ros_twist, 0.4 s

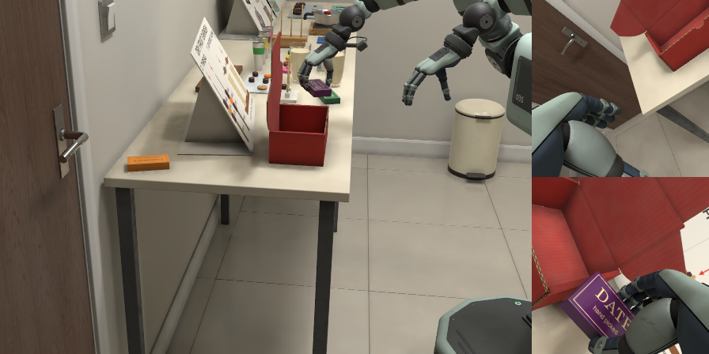R 582 -308 125, 1 1 -100, 100 8 1, 45, tips 13 11 105, 17 68 105, 3 68 105, -10 68 102. L 442 85 207, 0 0 -100, -100 0 0, 81, tips 13 10 103, 18 -89 104, 3 -89 105, -11 -90 102. Base. Camera 1132 1519 702, -20 -89 -41, -98 21 1

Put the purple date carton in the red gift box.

right_twist: {linear: {x: 0.097, y: 0.178, z: 0.050}, angular: {x: 0.01, y: -0.02, z: -0.55}}
right_gripper: {position: 0.030}
right_thumb: {thumb_x: 0.000, thumb_y: 0.000, thumb_z: 0.000}
right_index: {index_x: 0.000, index_y: 0.000, index_z: 0.000}
right_middle: {middle_x: 0.000, middle_y: 0.000, middle_z: 0.000}
right_ring: {ring_x: 0.000, ring_y: 0.000, ring_z: 0.000}
left_twist: {linear: {x: 0.000, y: 0.003, z: 0.000}, angular: {x: 0.00, y: 0.00, z: 0.00}}
left_gripper: {position: 0.081}
left_thumb: {thumb_x: 0.000, thumb_y: 0.000, thumb_z: 0.000}
left_index: {index_x: 0.000, index_y: 0.000, index_z: 0.000}
left_middle: {middle_x: 0.000, middle_y: 0.000, middle_z: 0.000}
left_ring: {ring_x: 0.000, ring_y: 0.000, ring_z: 0.000}
cmd_vel: {linear: {x: 0.000, y: 0.000}, angular: {z: 0.000}}
